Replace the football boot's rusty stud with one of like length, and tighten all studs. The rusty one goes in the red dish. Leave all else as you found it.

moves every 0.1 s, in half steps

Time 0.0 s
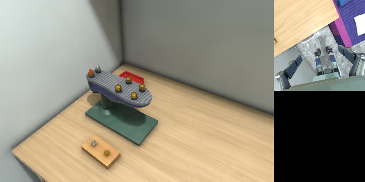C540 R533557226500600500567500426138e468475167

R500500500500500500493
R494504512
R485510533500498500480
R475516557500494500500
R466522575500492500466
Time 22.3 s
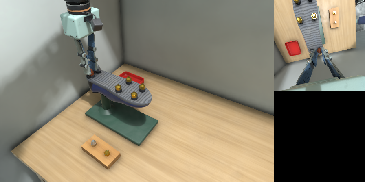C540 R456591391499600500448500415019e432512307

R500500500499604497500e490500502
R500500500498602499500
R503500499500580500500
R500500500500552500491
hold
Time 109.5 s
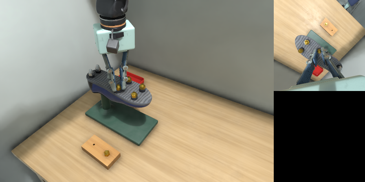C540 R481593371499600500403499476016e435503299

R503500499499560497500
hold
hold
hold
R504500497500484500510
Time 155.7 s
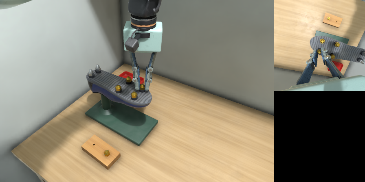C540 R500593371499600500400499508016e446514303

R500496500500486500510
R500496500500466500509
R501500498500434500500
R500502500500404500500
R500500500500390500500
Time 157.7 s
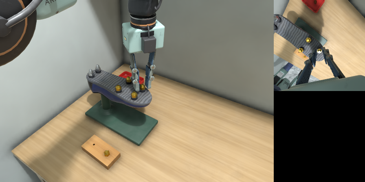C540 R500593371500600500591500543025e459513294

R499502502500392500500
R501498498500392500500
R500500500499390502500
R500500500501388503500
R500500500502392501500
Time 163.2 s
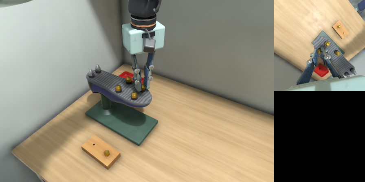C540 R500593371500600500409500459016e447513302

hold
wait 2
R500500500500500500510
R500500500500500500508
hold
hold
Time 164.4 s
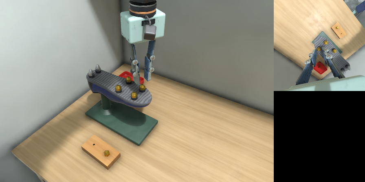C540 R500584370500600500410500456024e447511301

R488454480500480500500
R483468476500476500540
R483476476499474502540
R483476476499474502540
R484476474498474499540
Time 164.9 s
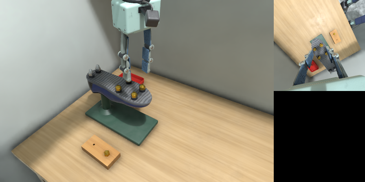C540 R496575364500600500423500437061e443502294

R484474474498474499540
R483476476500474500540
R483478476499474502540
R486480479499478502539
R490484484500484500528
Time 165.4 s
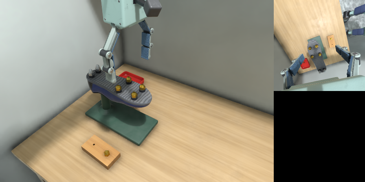C540 R492570358500600500438500422124e439494288

R494490490500490500500
R495496493
hold
hold
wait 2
R500500500500498500500
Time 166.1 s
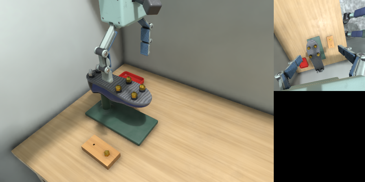C540 R491568357500600500441500419138e438492286

hold
hold
hold
hold
hold
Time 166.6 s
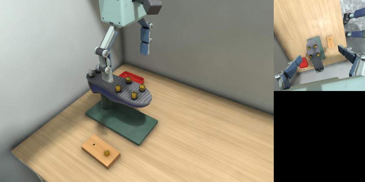C540 R491568356500600500442500418138e438492286

hold
hold
hold
hold
hold
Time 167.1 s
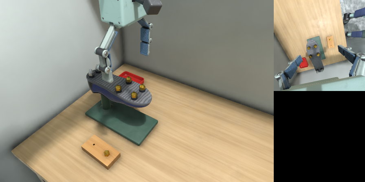C540 R491568356500600500442500418138e438492286

done
